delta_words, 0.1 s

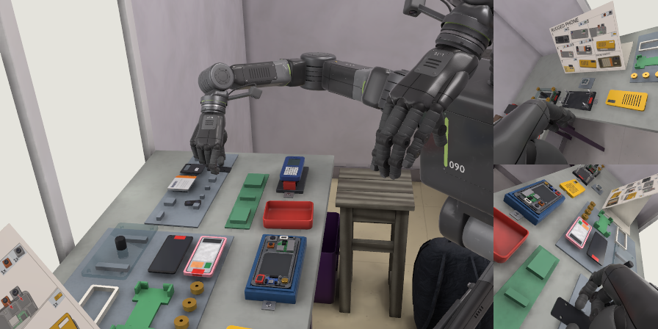R -110 583 1143, 0 100 1, -21 1 -98, 10, tips 18 29 107, 18 63 109, 7 45 63, -10 43 56, -22 42 51. L 199 317 645, 0 100 0, 84 0 55, 96, tips 15 12 123, 21 -106 124, 4 -106 125, -13 -107 122, -28 -104 102. Base. Camera 660, -3 45 89, 100 7 0

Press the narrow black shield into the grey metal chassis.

R right 18 near 58 tipaway 0 close 10t500513494i503486493m500500500r500500500l501500500 L right 0 tipaway 0 B500500500
